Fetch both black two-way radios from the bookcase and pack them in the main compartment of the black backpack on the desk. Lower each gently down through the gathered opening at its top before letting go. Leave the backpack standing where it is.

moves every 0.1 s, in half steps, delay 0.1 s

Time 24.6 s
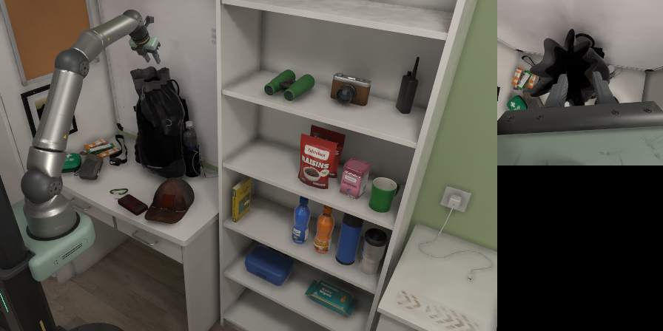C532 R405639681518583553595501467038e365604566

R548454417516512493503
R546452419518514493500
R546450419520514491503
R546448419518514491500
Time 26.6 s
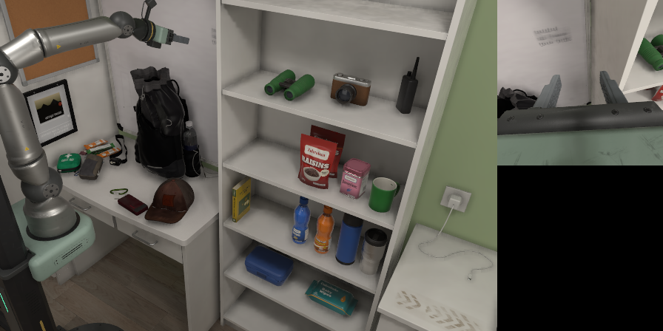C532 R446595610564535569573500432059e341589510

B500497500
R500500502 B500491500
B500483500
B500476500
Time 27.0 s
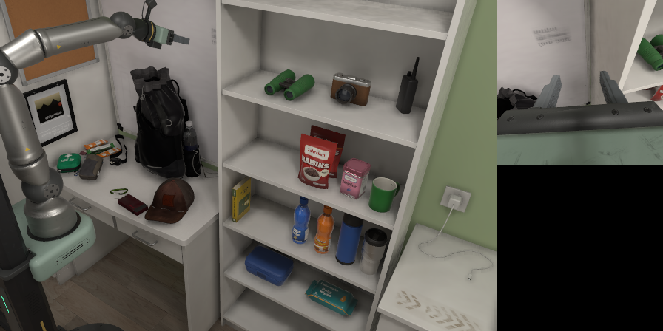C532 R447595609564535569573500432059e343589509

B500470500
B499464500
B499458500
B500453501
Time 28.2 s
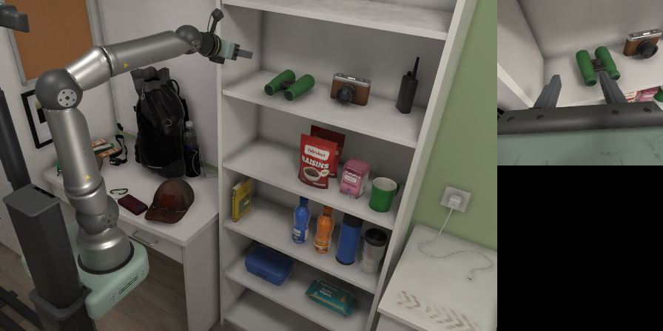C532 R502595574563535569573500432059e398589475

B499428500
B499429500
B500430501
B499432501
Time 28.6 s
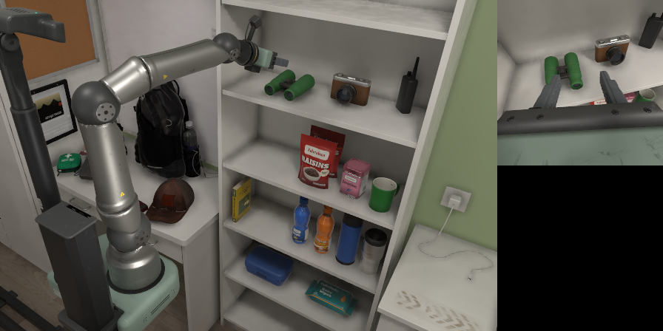C532 R528594557563535569574500432059e424589458

B499435500
B499438500
B499442500
B500446500
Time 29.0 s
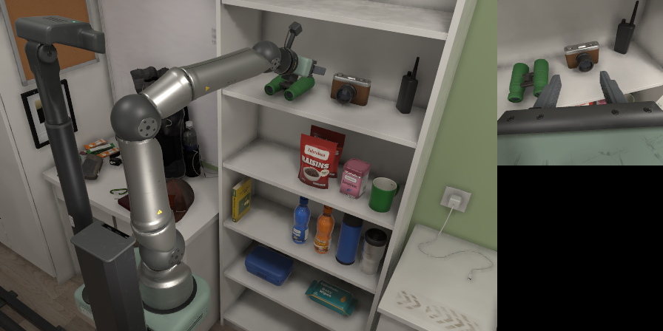C532 R553595542563535569574500432059e449589442

B500450500
B499455501
B499461501
B500467500
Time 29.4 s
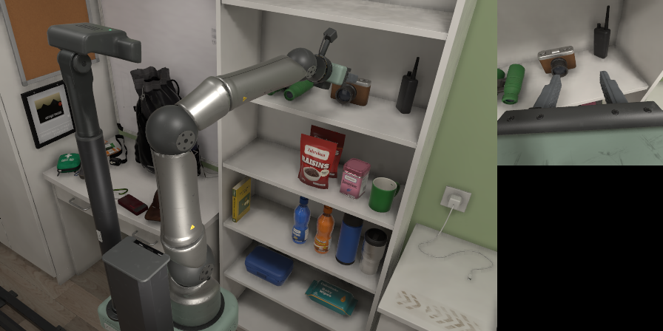C532 R572595530563535569574500432059e468589430

B500473500
B499480500
B499486500
B500493500
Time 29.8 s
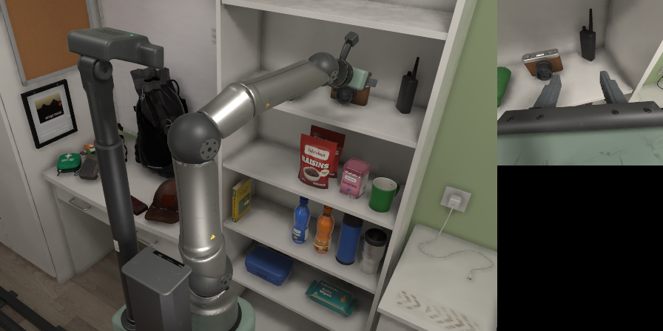C532 R582595523563535569574501432059e478589423

hold
hold
hold
hold
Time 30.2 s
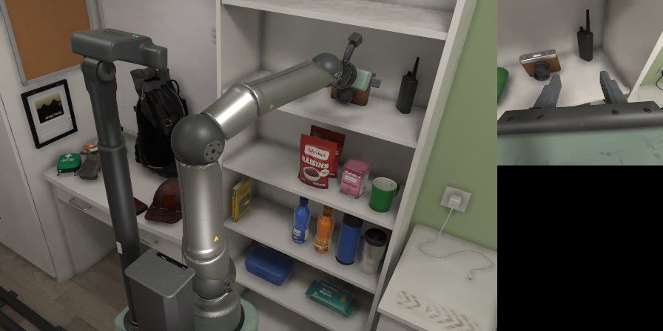C532 R583594523563535569574500433059e480589423

hold
R500500502
R507500518502500498500
R518500535506500494500
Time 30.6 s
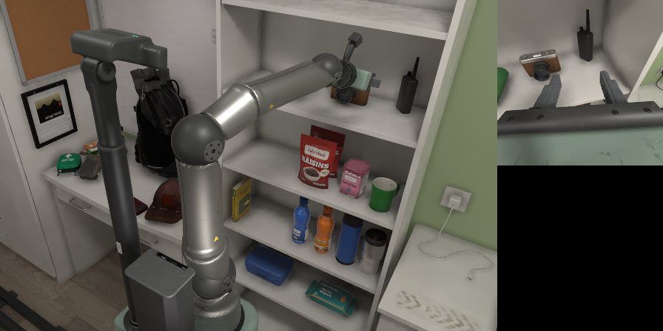C532 R584594523563535569574500432059e480589423

R537502556508500492500
R554500567508500492500
R570502566506500494500
R581504558506500496500
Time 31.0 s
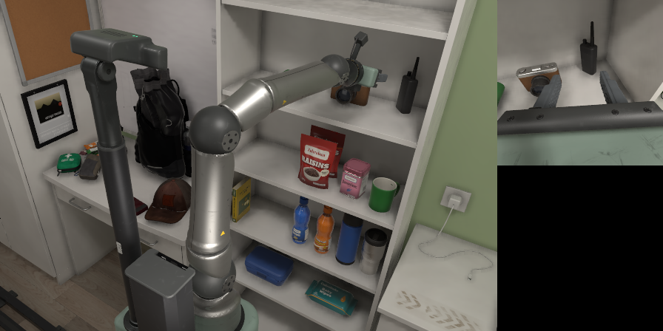C532 R593595536565528571574500433059e487588432

R585504553
R585504551504500498500
R583502550504500496500
R576502544
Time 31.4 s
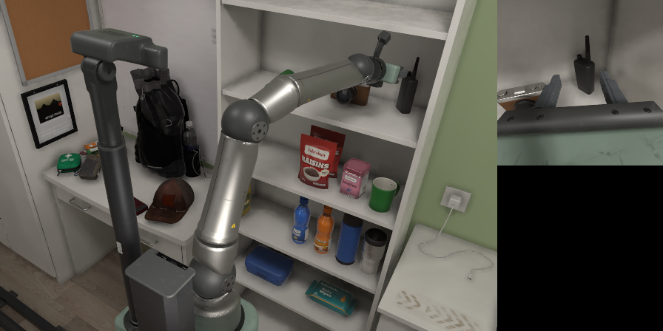C532 R612596548565525572574500433059e502592448

R558502535502500498500
R537500522
R519498509502500498500
hold
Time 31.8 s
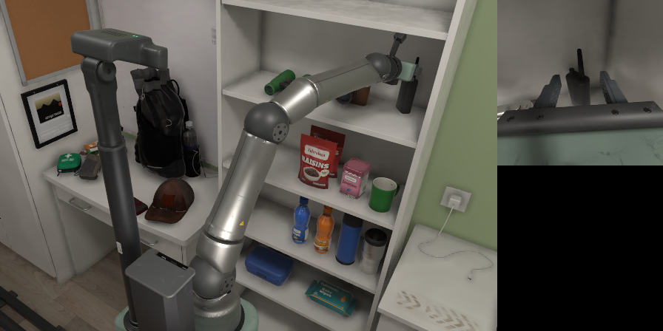C532 R623596555566523572574500433059e513598458

hold
hold
hold
R509500512500500500496
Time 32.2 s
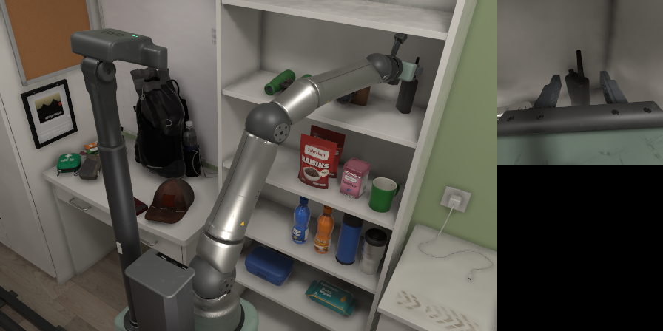C532 R623596555566523572574500433059e514598458

R519500523500500500490
R532502532
R534500536502500500492
R532500536
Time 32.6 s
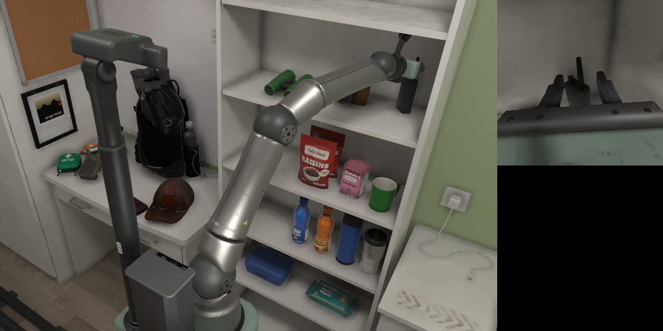C532 R628596560566523572574500433041e519601463

R528500531500500500495
R523498523
R517498519
R511500511
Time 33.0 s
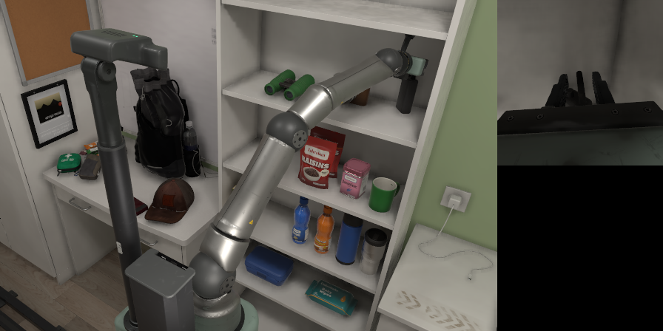C532 R634596567566523572574500433036e527609471

hold
hold
R500500500500500500464
hold
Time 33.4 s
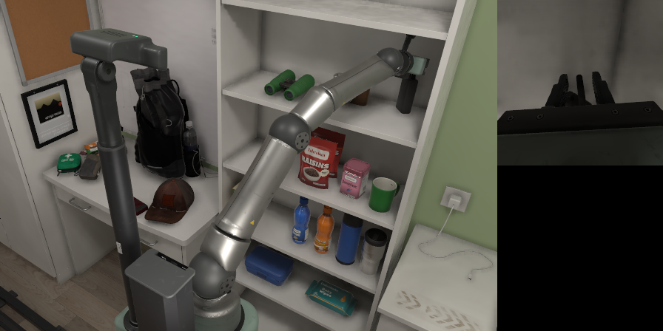C532 R635596567566522572574500433036e528611473

hold
hold
R500498500
R500486500
R498476498
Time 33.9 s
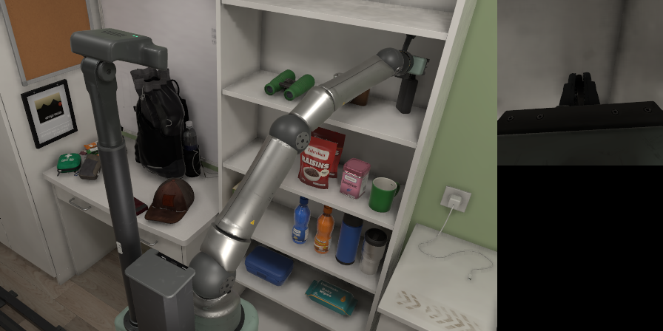C532 R635596568566523572574500433009e529612473

R498480498
hold
hold
hold
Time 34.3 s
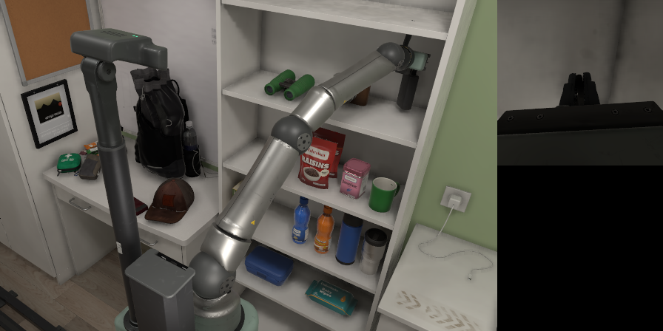C532 R635592568566523572574500433009e530613474

R483498491502500500504
R465498480
R436494463
R419498454
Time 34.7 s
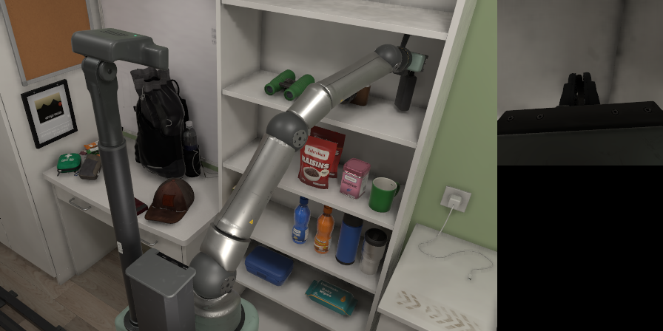C532 R631592565566522572574501433009e525608470

R409500449
R409500447
R409500449
R407500449
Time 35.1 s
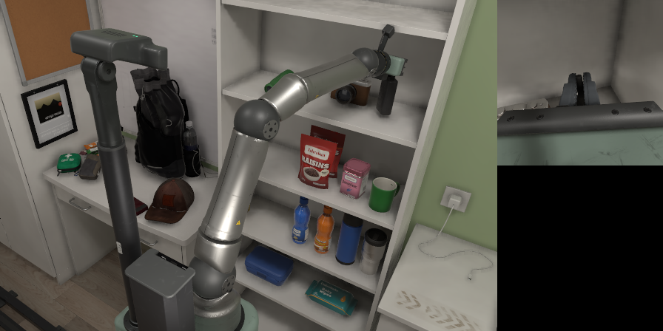C532 R612592555566522572574500433009e506594454

R407500447
R409500447
R409502447498498502500
R413504447494498504500
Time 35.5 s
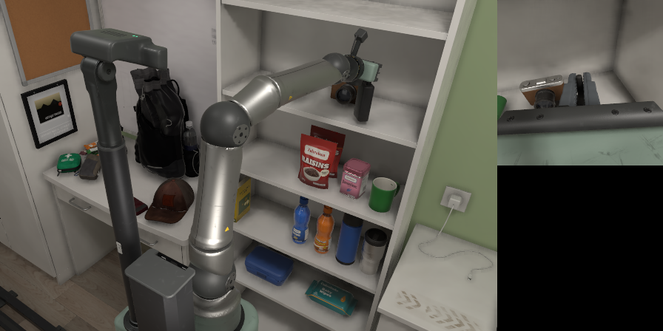C532 R592593543566522572574500433009e490589436

R427512448487496511500
R445520455481492517500
R462524460477490521500
R472526461473492521500
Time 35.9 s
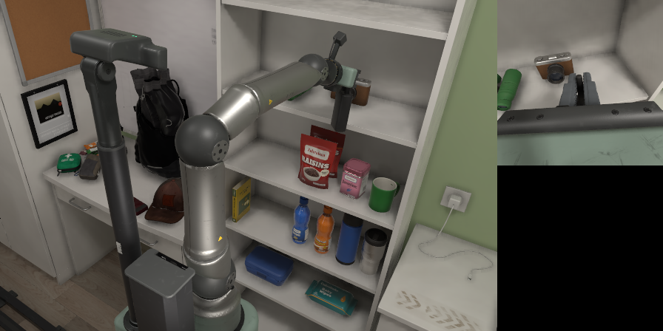C532 R575596532561533572577500436009e482589421

R476526463473492521500
R476526465473490521500
R476524463473490519500
R476522463473490517500
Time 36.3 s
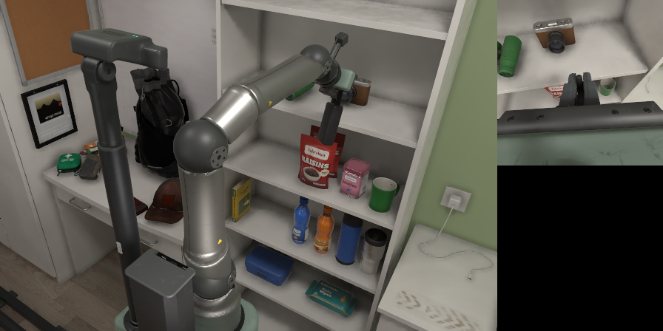C532 R569602523549556567581500441009e482589418

R478518469477492515500
R485514477483494513500
R493508488488496507500
hold
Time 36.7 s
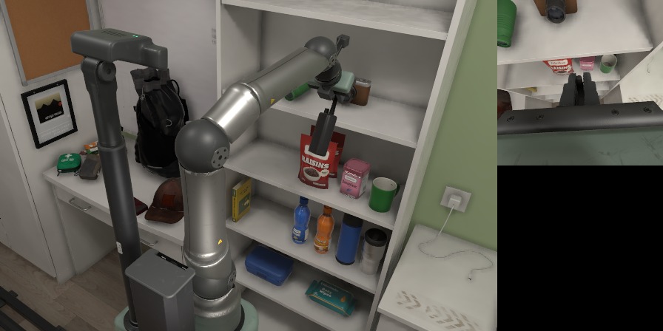C532 R564606516538571560584500446009e482589418

R500498500
hold
B500501500
R500500500500500502500 B500504500
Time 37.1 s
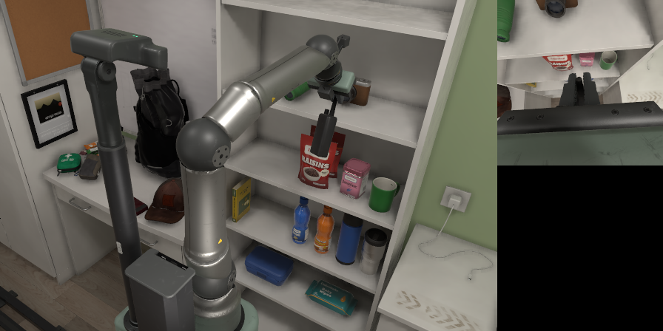C532 R564606516537573558585500447010e483589419

B501509500
B501516500
B500524500
B500530500
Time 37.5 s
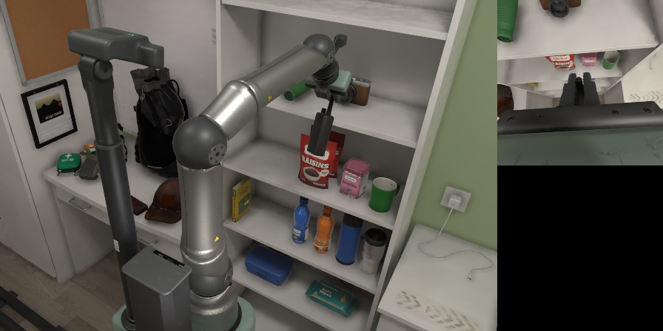C532 R561607518536573558585500447009e480589421

B500536499
B501542499
B501547500
B500552500
